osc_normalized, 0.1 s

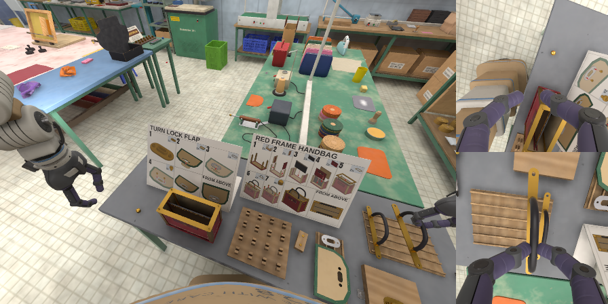R 281 -593 198, 1 -2 -100, 24 97 -1, 5, tips 0 -9 145, 0 13 146. L 328 363 300, -1 0 -100, 100 0 -1, 20, tips 0 18 146, 0 -18 147. Base. Head 0 48. Camera 94 -2 734, 67 0 -74, 0 -100 0

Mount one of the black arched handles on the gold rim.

[-0.027, 0.144, 0.012, 0.002, -0.004, 0.089, 1.00, 0.000, 0.000, 0.000, 0.000, 0.000, 0.000, -0.002, 0.000, 0.001, 0.000, 0.000, 0.000, 0.69, 0.000, 0.000, 0.000, 0.000, 0.000, 0.000, 0.000, 0.000, 0.000, 0.000, 0.000]
